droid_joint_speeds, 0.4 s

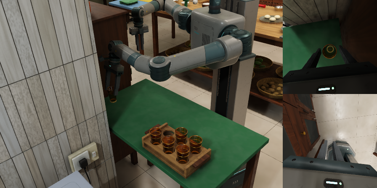R joints 88 106 -83 138 -86 92 -57, 291 -510 867, 0 0 -100, -100 1 0, 22. L joints 82 -4 -83 76 66 -96 92, 659 -127 824, 25 7 -97, 26 -97 0, 77. Torso joints 589. Base. Camera 1051 1236 1648, -33 -78 -52, -90 43 -7

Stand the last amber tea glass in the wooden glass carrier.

[0.00, 0.00, 0.00, 0.00, 0.00, 0.00, 0.00, 0.83, 0.00, 0.01, 0.00, 0.01, 0.00, 0.00, 0.00, 0.40, 0.000, 0.000, 0.000, 0.000]
